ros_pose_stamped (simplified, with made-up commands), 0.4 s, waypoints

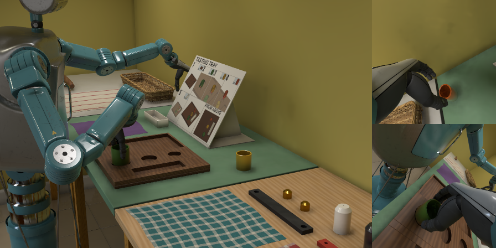R 328 -162 863, 1 1 -100, -25 97 1, 51, tips 15 10 124, 21 76 125, 4 76 125. L 646 564 892, 0 0 -100, -87 -50 0, 66, tips 15 -7 125, 21 -87 125, 4 -88 125. Base. Camera 330 -1631 1400, 14 95 -30, 99 -15 -2
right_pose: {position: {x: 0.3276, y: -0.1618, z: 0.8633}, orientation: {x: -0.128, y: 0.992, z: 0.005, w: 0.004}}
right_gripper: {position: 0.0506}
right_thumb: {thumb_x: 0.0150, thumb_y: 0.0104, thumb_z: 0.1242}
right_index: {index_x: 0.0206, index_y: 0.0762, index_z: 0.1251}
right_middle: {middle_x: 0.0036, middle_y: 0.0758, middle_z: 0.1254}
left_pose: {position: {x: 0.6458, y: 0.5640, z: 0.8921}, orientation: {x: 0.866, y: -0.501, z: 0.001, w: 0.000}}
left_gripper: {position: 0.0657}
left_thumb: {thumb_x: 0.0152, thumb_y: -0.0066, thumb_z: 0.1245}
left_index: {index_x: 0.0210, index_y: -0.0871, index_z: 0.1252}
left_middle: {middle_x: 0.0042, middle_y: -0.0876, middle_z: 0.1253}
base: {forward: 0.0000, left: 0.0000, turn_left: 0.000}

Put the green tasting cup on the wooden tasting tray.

right_pose: {position: {x: 0.3275, y: -0.1615, z: 0.8527}, orientation: {x: -0.128, y: 0.992, z: 0.005, w: 0.005}}
right_gripper: {position: 0.0358}
right_thumb: {thumb_x: 0.0164, thumb_y: 0.0302, thumb_z: 0.1215}
right_index: {index_x: 0.0202, index_y: 0.0637, index_z: 0.1230}
right_middle: {middle_x: 0.0042, middle_y: 0.0684, middle_z: 0.1231}
left_thumb: {thumb_x: 0.0154, thumb_y: -0.0067, thumb_z: 0.1245}
left_index: {index_x: 0.0210, index_y: -0.0877, index_z: 0.1256}
left_middle: {middle_x: 0.0042, middle_y: -0.0877, middle_z: 0.1253}
base: {forward: 0.0000, left: -0.0002, turn_left: 0.000}
